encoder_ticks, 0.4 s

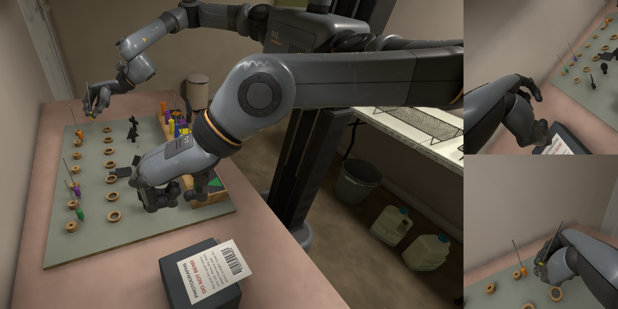R joints 68 67 -77 94 -145 46 -50, 697 -194 912, 49 46 -74, 70 -72 1, 0, tips 17 42 122, 24 57 123, 6 59 125, -13 41 59. L joints 58 102 -59 118 89 -45 21, 571 352 1023, 0 0 -100, -96 28 0, 20, tips 17 -21 108, 26 -72 109, 6 -44 74, -13 -40 66. Torso joints 629. Base. Camera 621 606 1315, -40 -69 -60, -90 43 10
2822,2808,1177,3121,395,2575,1480,0,17,42,122,24,57,123,6,59,125,-13,41,59,2706,3211,1372,3394,3061,1532,2285,20,17,-21,108,26,-72,109,6,-44,74,-13,-40,66,629,0,0,2048

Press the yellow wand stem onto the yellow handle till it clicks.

2879,2937,1158,3329,499,2551,1327,0,22,73,104,23,42,116,6,37,111,-13,42,57,2707,3212,1373,3394,3061,1532,2285,20,17,-21,109,26,-72,108,6,-44,75,-13,-40,67,628,0,0,2048
